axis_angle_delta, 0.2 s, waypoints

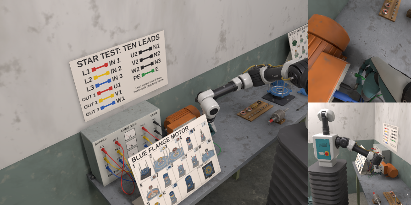R 332 -484 45, 59 -5 -80, -77 -32 -55, 0, tips 18 36 105, 20 55 107, 7 45 62, -10 43 56, -22 42 51. Base. Camera 763 639 1004, -15 -84 -52, -97 24 -9

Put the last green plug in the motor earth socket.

position: 0.3 -0.4 -0.1; rotation: -0.53 0.22 -0.82 0.5; thumb: 0.1 0.8 -0.4; index: 0.1 -0.8 -0.5; middle: 0.0 -0.1 0.1; ring: 0.0 0.0 0.0; little: 0.1 -0.1 0.1
base: 0.0 0.0 0.0
